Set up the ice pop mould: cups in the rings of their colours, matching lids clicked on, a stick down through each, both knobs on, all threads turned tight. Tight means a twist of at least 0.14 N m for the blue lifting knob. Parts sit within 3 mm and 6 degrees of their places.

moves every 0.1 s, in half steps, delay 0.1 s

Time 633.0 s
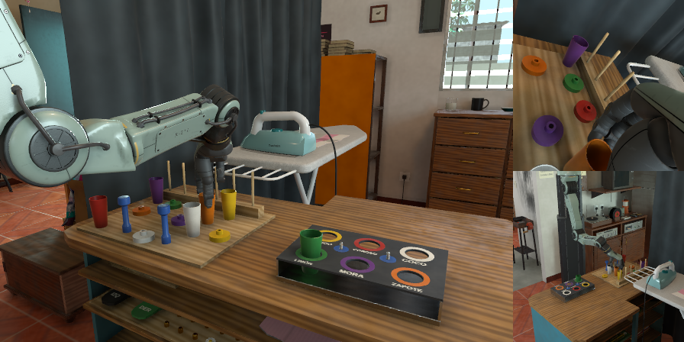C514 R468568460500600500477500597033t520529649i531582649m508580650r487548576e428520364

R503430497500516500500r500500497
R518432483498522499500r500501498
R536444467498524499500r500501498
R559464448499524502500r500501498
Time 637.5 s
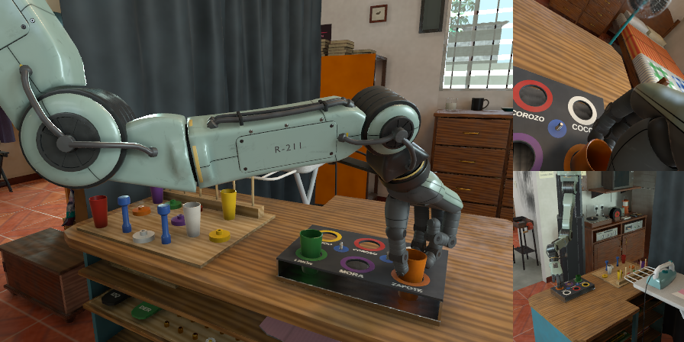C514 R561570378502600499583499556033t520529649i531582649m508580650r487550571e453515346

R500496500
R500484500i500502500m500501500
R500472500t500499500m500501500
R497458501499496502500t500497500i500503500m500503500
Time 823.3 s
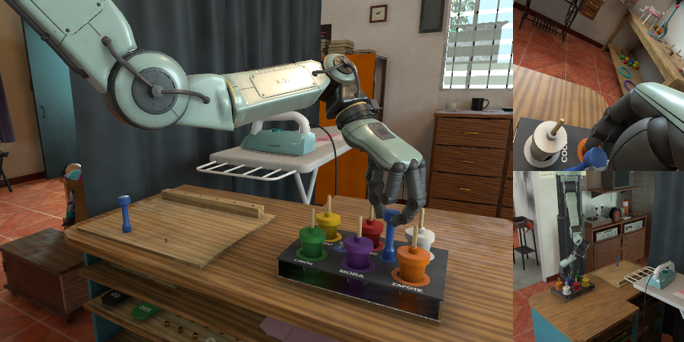C514 R558556394504600500548498412018t519536649i530573650m508573649r486552568e462503372

R502502501499558502500
R499502502499546502500t503518495i498487496m500494498
R500500500499532502500
R500500500499516502500
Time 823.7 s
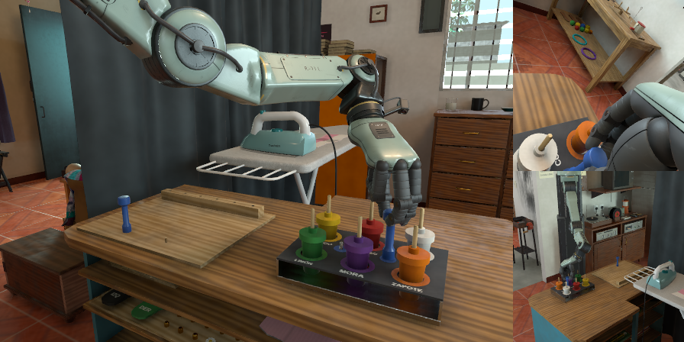C514 R558556394503600499511498401019t518536648i530573650m508574649r486552568e474490380

hold
hold
Rt503515496i499489496m500495498
R500500500500498500500t501506498i499495498m500498499
R500498500500486500500t500499500i499500500m500501500
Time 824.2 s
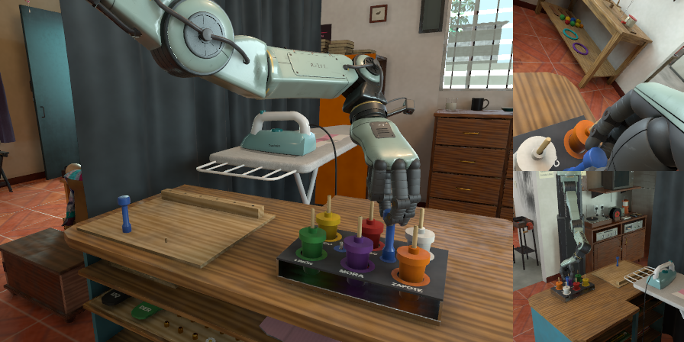C514 R558556393502600498507498400019t518536649i531573650m508574649r486552568e477486381

R500498500502470501500i499501500
R500500500502456501500i500501500m500501500
R500500500501446498500t499500500i500501500m500501500
R500500500499438497500t500498500i500502500m500503500
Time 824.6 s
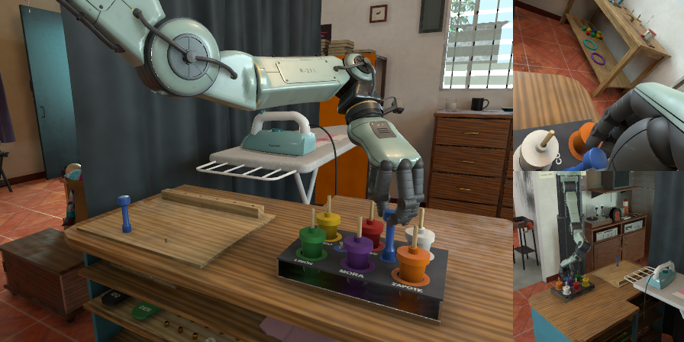C514 R558556393502600500527499404022t518534649i530575650m508575650r486552568e470494377

R500500500500434500500t500496500i500503500m500504500
R500500500500432500500
R498502499501432498500t500499500i500504500r500498504
R498502499501432498500t501502500r500497507
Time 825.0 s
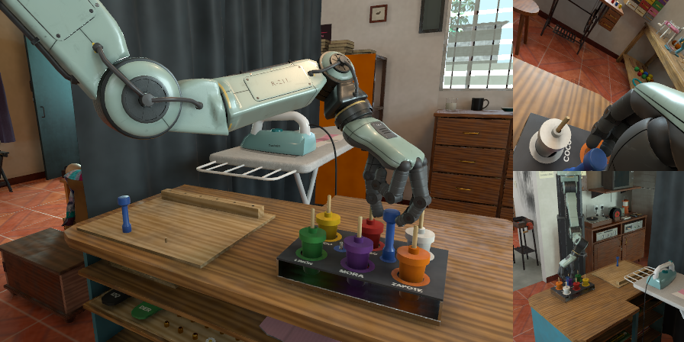C514 R558555394502600500570499429029t518530649i531577650m508579650r486552568e458507369

R501500498500432500500i500501500r500497508
R501500498502432501500r500499507
R500502500502434501500r500500505
R500502500502436501500
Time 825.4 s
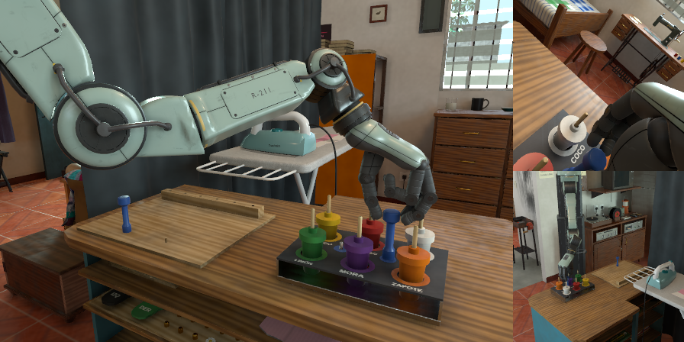C514 R558555394502600501596499473029t519532649i531580650m508579650r486548576e450514360

R501502498502438501500
R501502498503438499500
R500502500502438501500
R500500500502438501500
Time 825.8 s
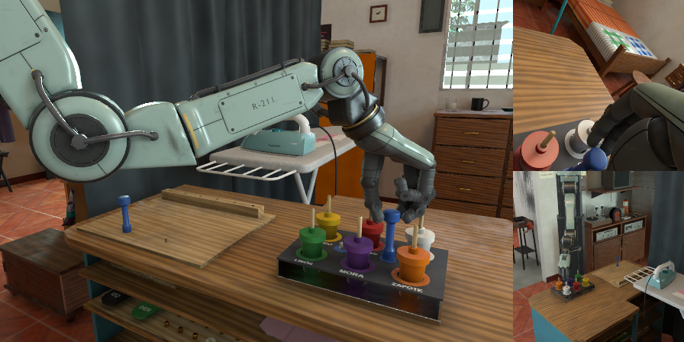C514 R558556394501600502598498521028t519532649i531579650m508579650r486549579e449516353

R500500500502438501500
R500502500501438503500r500500501
R503500499501436503500
R503500499502432501500
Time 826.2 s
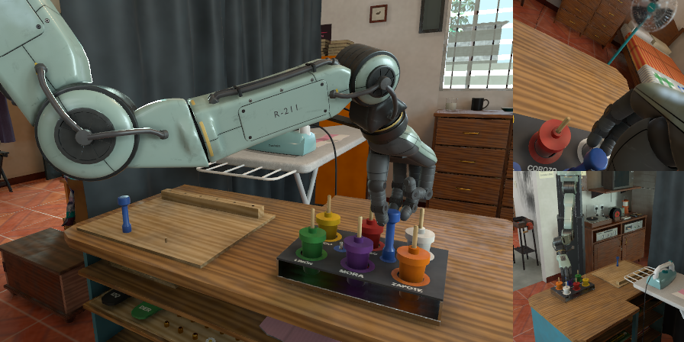C514 R557556394500600502577498564028t519532649i531579650m508579650r486549579e455513350

R500500500500430500500
R500500500499432502500
R500500500501432503500
R500500500501432503500
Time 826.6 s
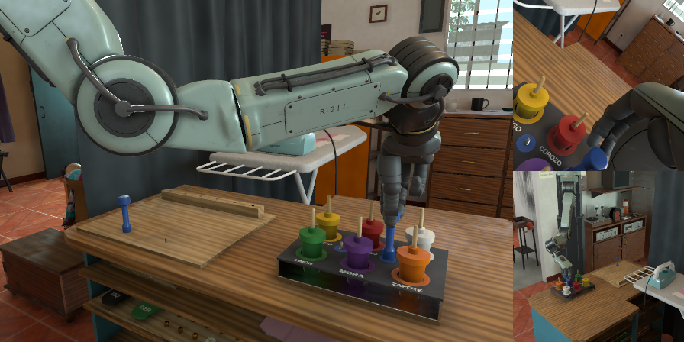C514 R558556394499600502535499594028t519532649i531579650m508579650r486549580e468506349

R501498498499440502500
R501498498499446502500
R500500500499452502500
R499498502500460500500
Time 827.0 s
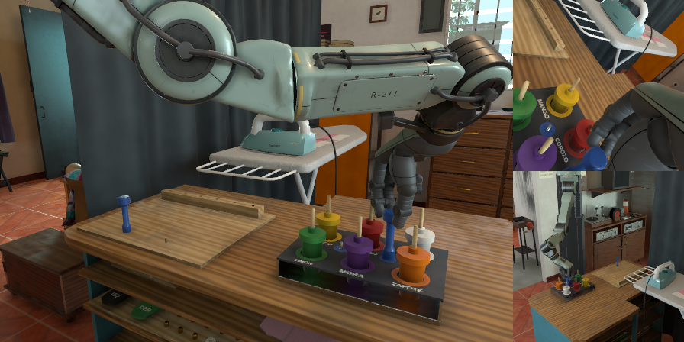C514 R558556393498600501488498599028t519532649i531579650m508579650r486549580e483492350

R499498502500470500500
R500498500500484500500
hold
R498500499
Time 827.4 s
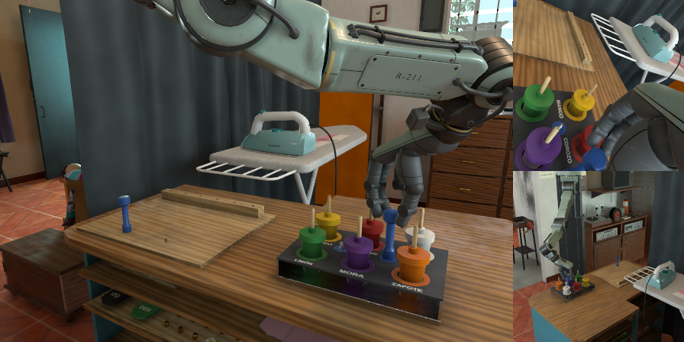C514 R558556394498600501466498594028t519532649i531579650m508579650r486549580e492480353

hold
hold
R500502500t500503500i500496500m500497500
Rt500505500i500494500m500495500
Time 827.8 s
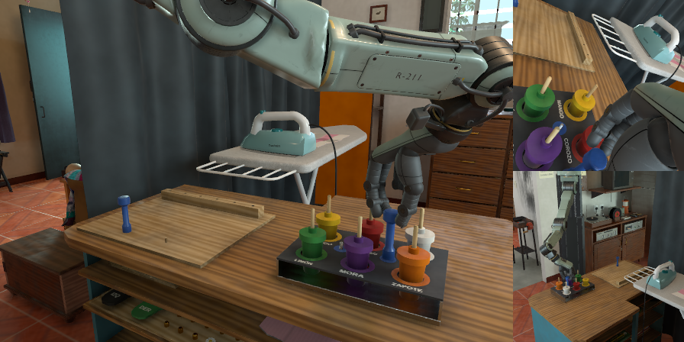C514 R557556394497600501466498594028t519532649i531579650m508579650r486549580e491481353

Rt500505500i500493500
Rt500499500i500493500m500495500
Rt500502499i500498499m500499500
R500502500500502500500t501510497i499495498m500497498r500500498
